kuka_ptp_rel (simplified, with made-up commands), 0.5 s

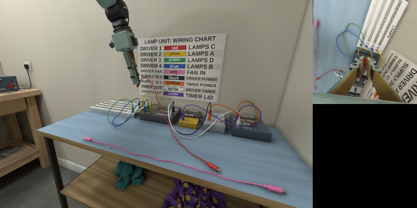R joints 12 39 91 -15 43 77, 884 -237 1055, 11 -20 -97, 97 21 7, 12. Torso joints 145. Camera 185 -648 1155, 89 36 -29, 38 -92 0

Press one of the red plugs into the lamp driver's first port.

PTP_REL {A1 -4.99, A2 11.07, A3 -4.93, A4 -34.13, A5 2.17, A6 27.99}
GRIP(0.3)
